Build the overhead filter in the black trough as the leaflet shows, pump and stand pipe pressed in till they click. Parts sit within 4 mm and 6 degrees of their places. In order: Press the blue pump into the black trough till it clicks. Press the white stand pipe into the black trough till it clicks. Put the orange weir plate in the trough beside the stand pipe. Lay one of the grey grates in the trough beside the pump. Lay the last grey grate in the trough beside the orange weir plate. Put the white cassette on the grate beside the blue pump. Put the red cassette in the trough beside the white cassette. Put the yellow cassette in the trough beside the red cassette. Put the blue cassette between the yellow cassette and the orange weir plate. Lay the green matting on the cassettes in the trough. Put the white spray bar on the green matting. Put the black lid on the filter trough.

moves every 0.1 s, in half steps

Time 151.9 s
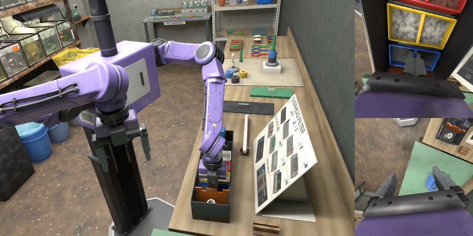C532 R459608370500600500596500528094e376568365 L515692417500600500598500480005e522585483

hold
L501502502500500500517
hold
hold
hold
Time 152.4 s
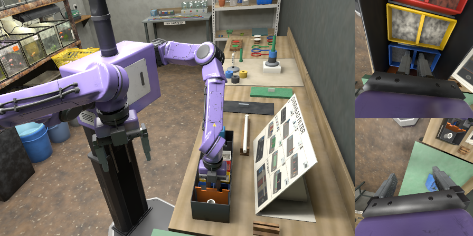C532 R459608370500600500596500528094e376568365 L515692418500600500598500480022e522585483

hold
L500488500
L500474500
L500454500
L498438501
L500412500e506446523
